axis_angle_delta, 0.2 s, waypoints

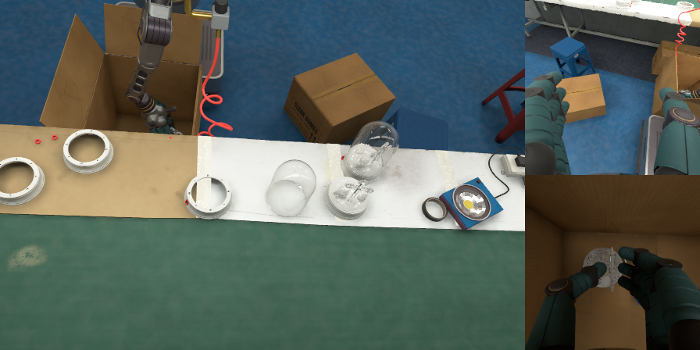R 54 -537 130, 46 0 -89, -1 -100 0, 24, tips 0 -28 232, 37 24 235, 0 25 235, -37 25 235. L 614 -24 894, 22 -83 -52, -96 -28 4, 202, tips 0 120 232, 37 -117 234, 0 -117 234, -37 -117 234. Camera 173 -1896 2091, 16 49 -86, 99 -4 16

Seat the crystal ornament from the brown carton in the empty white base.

right position: -0.2 0.0 -0.1; rotation: 0.00 -1.00 0.00 7.1; gripper: 2.5; thumb: 0.0 0.0 0.0; index: 0.0 0.1 0.0; middle: 0.0 0.1 0.0; ring: 0.0 0.0 0.0
left position: 0.0 0.0 0.0; rotation: -0.40 -0.92 -0.02 0.1
